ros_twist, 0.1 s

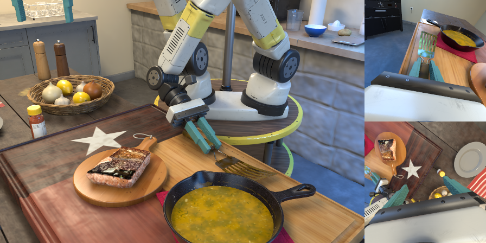R 430 -480 1290, 0 0 -100, 0 -100 0, 110. L 471 -60 973, 67 58 -46, 66 -75 0, 26. Camera 1246 -70 1433, -89 -8 -45, -9 100 1

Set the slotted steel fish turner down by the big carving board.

right_twist: {linear: {x: 0.000, y: 0.000, z: 0.000}, angular: {x: 0.00, y: 0.00, z: 0.00}}
right_gripper: {position: 0.110}
left_twist: {linear: {x: 0.001, y: -0.003, z: -0.002}, angular: {x: 0.00, y: 0.00, z: 0.00}}
left_gripper: {position: 0.062}
